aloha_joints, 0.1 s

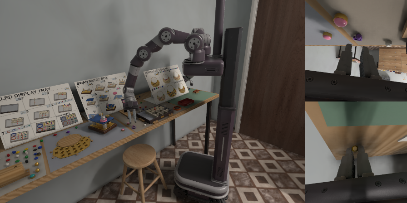R joints 66 68 39 82 -49 -52 -10, 332 -477 20, 71 -14 -69, 19 98 -1, 11. L joints 15 72 37 47 127 -58 -27, 382 431 43, -42 59 -69, -82 -58 1, 20. Torso joints 896. Base. Camera -114 1151 497, 41 -84 -36, -91 -41 -7
[0.263, 1.261, 0.647, 0.825, 2.211, -1.006, -0.463, 0.21, 1.157, 1.190, 0.686, 1.428, -0.849, -0.916, -0.180, 0.12, 0.896, 0.000, 0.000, 0.000]

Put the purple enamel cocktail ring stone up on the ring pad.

[0.264, 1.298, 0.632, 0.801, 2.212, -1.008, -0.466, 0.21, 1.157, 1.190, 0.686, 1.428, -0.849, -0.916, -0.180, 0.00, 0.896, 0.000, 0.000, 0.000]
